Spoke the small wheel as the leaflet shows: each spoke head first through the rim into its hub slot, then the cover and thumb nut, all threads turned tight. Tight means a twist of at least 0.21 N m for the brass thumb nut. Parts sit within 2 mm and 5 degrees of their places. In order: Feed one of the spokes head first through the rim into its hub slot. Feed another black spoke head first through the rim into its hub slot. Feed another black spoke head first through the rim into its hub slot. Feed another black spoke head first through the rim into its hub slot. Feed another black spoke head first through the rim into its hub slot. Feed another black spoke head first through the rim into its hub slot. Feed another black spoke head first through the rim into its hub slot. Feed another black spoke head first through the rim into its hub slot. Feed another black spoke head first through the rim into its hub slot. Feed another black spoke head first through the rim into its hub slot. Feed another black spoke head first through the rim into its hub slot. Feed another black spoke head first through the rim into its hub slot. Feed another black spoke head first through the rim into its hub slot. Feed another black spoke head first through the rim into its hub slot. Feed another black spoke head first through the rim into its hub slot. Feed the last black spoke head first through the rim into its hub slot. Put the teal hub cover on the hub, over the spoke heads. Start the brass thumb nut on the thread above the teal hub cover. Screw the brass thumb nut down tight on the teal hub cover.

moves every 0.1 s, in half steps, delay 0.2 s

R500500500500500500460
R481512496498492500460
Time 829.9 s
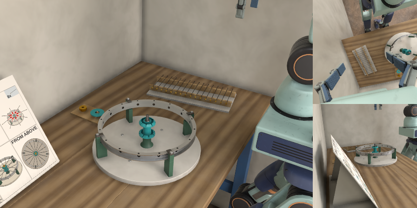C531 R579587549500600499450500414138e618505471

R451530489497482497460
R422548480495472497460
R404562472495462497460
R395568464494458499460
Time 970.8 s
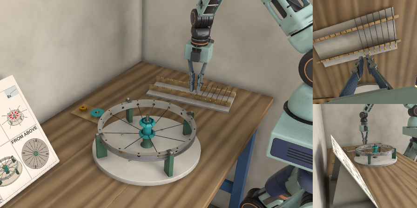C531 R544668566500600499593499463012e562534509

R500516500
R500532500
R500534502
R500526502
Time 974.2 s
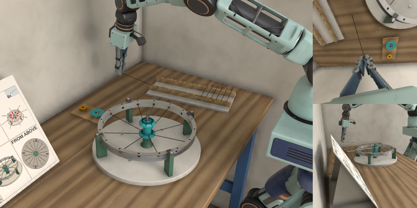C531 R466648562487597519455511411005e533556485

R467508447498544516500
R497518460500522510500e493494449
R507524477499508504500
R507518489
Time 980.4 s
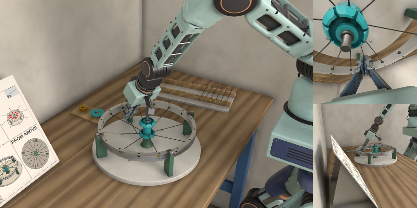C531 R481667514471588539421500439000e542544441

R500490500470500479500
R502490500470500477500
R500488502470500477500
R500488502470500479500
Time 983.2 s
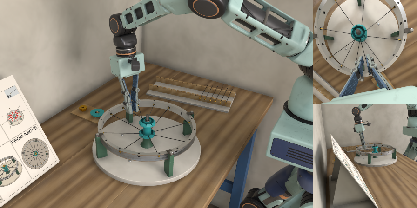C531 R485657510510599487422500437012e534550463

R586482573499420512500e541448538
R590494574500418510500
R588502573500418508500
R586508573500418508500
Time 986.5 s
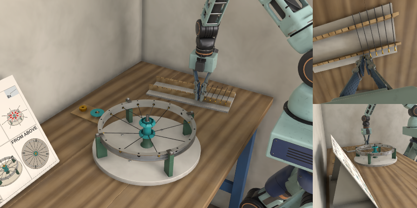C531 R549676564501600499593499463005e562537513

hold
hold
R500494500
R498484498
R486466491500506502500
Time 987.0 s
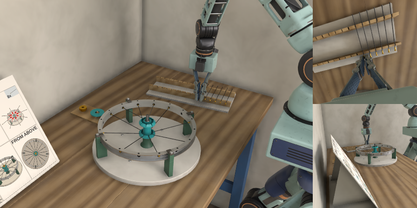C531 R549676564501600499593499463005e562537513

R465450482500512502500
R433444468501520504500
R406450454501528504500
R391456446499534506500
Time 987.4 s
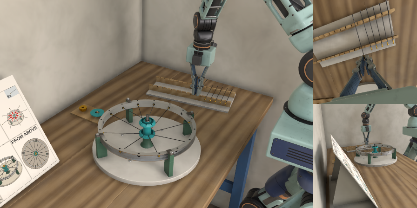C531 R541666560498600500589502455005e562531505

R386460443498534508500e467494439
R389462446498534508500e468498441
R387464446498534508500e471504446
R384466443498534510500e472508451
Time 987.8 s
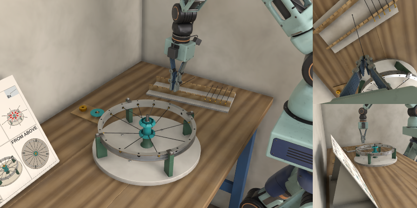C531 R517657548494600501574505433005e556529491

R384468443498534510500e472512453
R383470445496536509500e469518456
R384474443496536509500
R384476443496534509500
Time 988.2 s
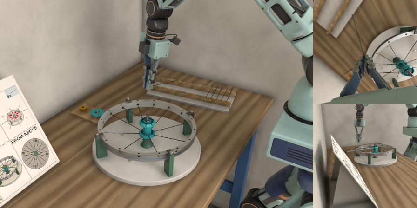C531 R495650537489599501557508418005e551531483

R385478445496534509500
R383482447496534509500
R381484444495534511500
R383488445493532511500e461554473
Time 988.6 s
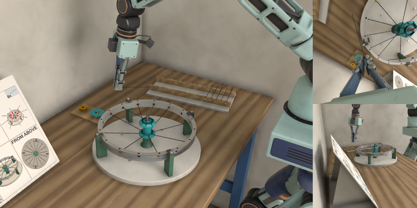C531 R469645525484599502532508406005e543537474

R383492445493532511500e458566478
R381500444493532513500
R385506447493532515500
R408518454495528513500
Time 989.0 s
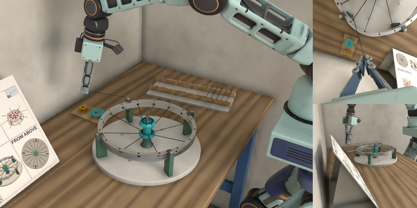C531 R443643512478597503508505400005e534551469

R435532463495522511500
R468532478496512509500
R495526493
R506512501
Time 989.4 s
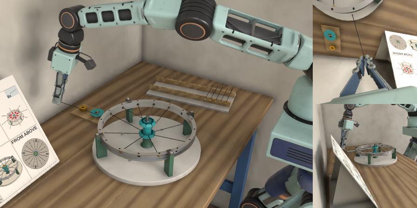C531 R425649502471596505488501401005e526568468

hold
R502500500500502500500
hold
hold
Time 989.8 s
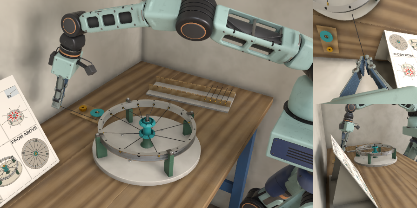C531 R425650502470595504488501401005e526567467

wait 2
R506502501
R515504499
R519506498
R519506498
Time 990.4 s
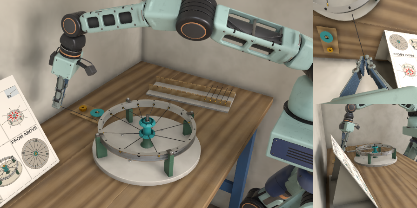C531 R426650502470595505487501401005e527566467

R517506498
R515504495
R509502496
R504502499
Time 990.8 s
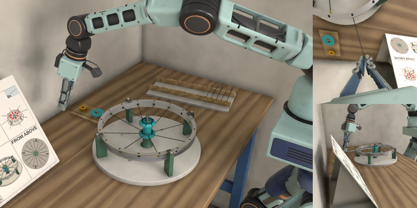C531 R430652502470595504487500401005e528562464

hold
hold
hold
hold
R521500499501500506500
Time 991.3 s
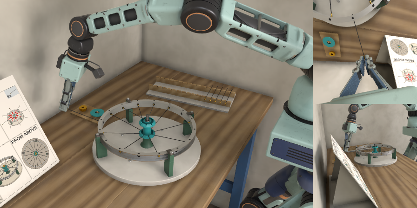C531 R431652501470595505487501401005e529560463

R545500494503500515500e534430469
R564500488503500521500e549410474
R573508488503500523500e555410500
R568516491503500521500
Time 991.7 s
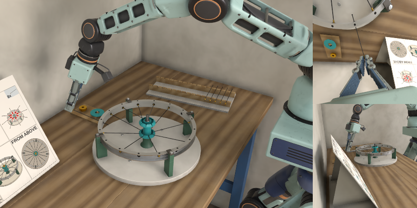C531 R437652500462592505487500401005e533552460

R559522493502500517500
R550524495501500513500
R540524497502500509500
R529514498501498506500
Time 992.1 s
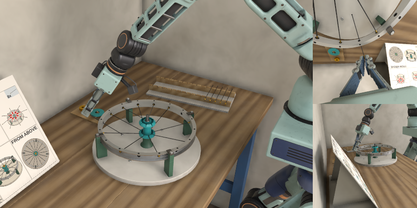C531 R451656498447585507487500401005e544536466

R522510495499498506500e538512632
R513500497500498508500e535518615
R500494498e520512558
Re505502513
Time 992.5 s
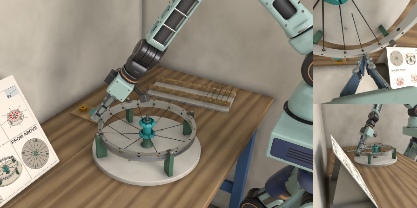C531 R457659497443582509487501401005e552534493

hold
hold
R500500498
hold
R500500498
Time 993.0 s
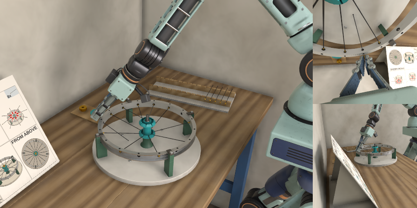C531 R457658497441581508488501401005e554535500

R500502498
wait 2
R500500500500500500510
R500500500500500500507
hold
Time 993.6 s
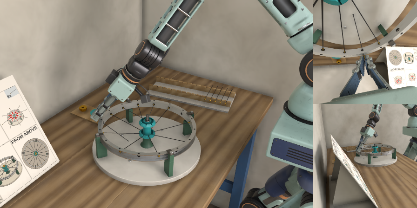C531 R457659497441581508488501401005e554535500

hold
R502498498
R515488497500500502500
R534478495
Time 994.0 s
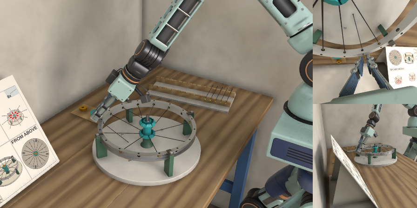C531 R457659497441581508488501401013e554535500

R548492497
R555514492500500502500
R546536494500502502500
R534546495500502502500
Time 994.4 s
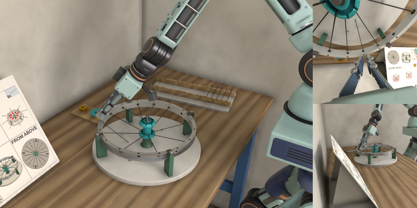C531 R464656496441580508488501401013e559532503

R513550497500500502500
R494546501500500502500
R487528501500500502500
hold
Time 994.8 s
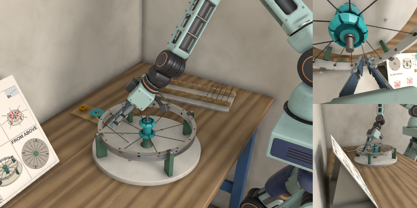C531 R471667495439579508487500401013e558543515

R500500500
hold
hold
hold
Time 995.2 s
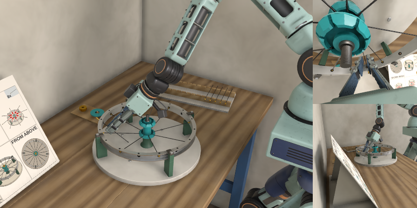C531 R470669495439579508487500401013e558544516

hold
R500498502
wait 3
R500500500500500500487
hold
hold
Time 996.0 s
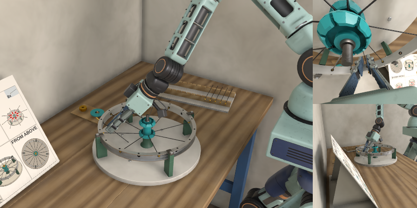C531 R470669495439579508487500401013e558544516

hold
hold
hold
hold
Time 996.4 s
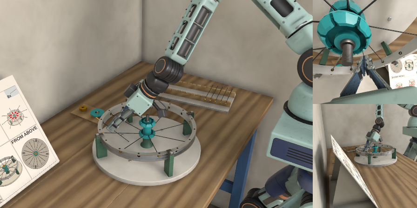C531 R470669495439579508487500401000e558544516

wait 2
Re494490482
Re488480464
R500502498e485478460
R500502500500500498500e485478458
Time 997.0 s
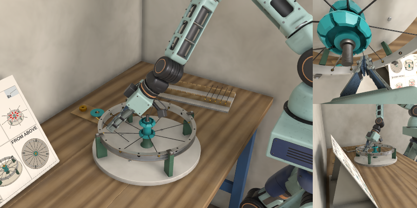C531 R470669495439578508487500401000e558543515

R500500500499500494500e488478454
R502498500499500487500
R502498500498500483500
R502498500498500481500
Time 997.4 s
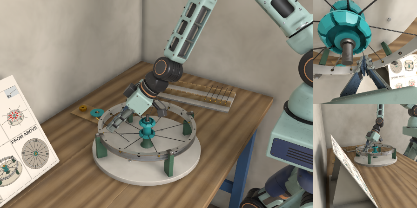C531 R470669495441581508487500401000e554537503

R500498500500500484500
R498498500499502485500
R498496500497502485500
R496494499498500483500
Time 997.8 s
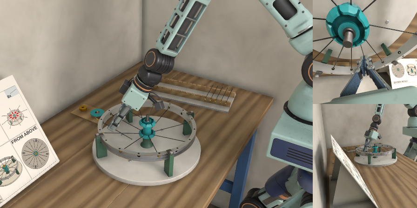C531 R470668495452588506487500401000e550532485

R498494500498500481500
R500494500499500477500
R500492500498500471500
R498490500495500466500
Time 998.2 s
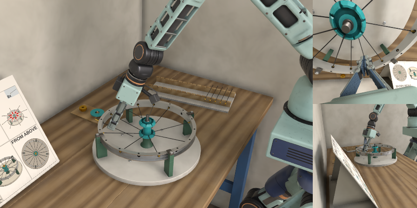C531 R470666495465593504487499401000e545535465

R498490502496500464500
R500492502496500464500e461556483
R500492502496500464500
R498492500495500466500
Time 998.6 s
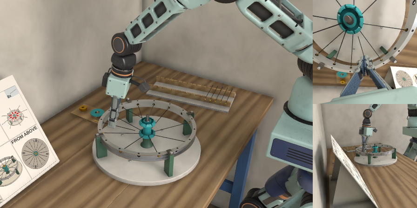C531 R470664495486599501487500401000e539542458

R498492500493500466500
R502492500495500470500
R508494500497500479500
R515494499498500489500
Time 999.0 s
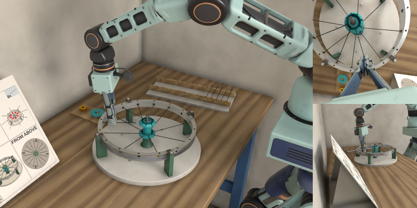C531 R469661496516599498487501401000e530559461

R519494496
R519496496
R517498498500500502500
R513500497499500504500
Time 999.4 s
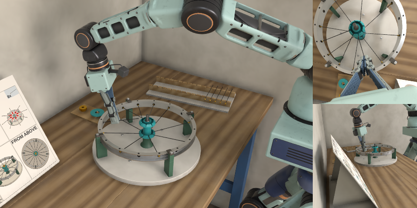C531 R472660495523597497486501401000e529559462

R509502498500500508500
R509504498502500509500
hold
hold
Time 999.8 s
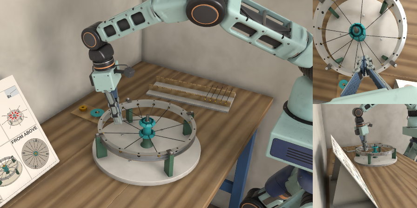C531 R474660495517598498486500401000e533553459

R506500499498500498510
R506500499498500500506
R502500500500500500500
hold
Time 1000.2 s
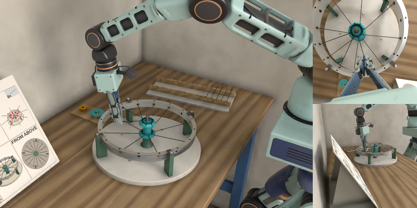C531 R475660495517599498486500401011e533552459

R500498500
R500486502500498500500
R504474509500496502500
R526464529498486502500
